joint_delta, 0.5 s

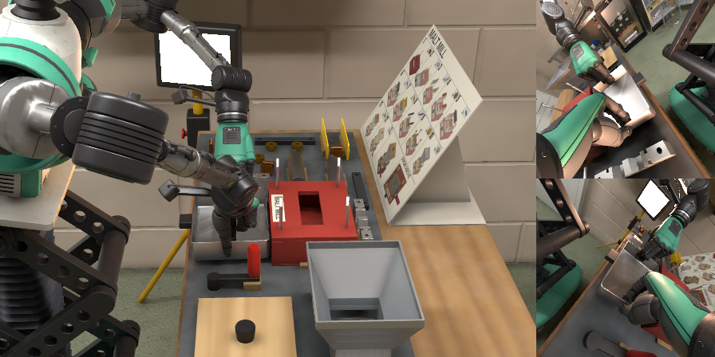R joints -56 129 38 125 118 -23 -49, 358 -94 47, 1 0 -100, 0 100 0, 0, tips 15 43 123, 18 54 125, 6 54 125, -10 43 56, -22 42 51. L joints 75 64 -87 126 91 -49 -35, 354 91 51, 0 0 -100, -1 100 0, 0, tips 14 -43 123, 21 -55 125, 5 -54 125, -10 -43 56, -22 -42 51. Torso joints 215. Base. Camera 385 -1299 858, 3 87 -49, 100 -4 0

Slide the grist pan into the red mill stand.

R496500512488510488493500t505533481i502482492m498481489r500500500l500500500 L504494506488509493495501t505467481i499516493m499519489r499500500l500500500
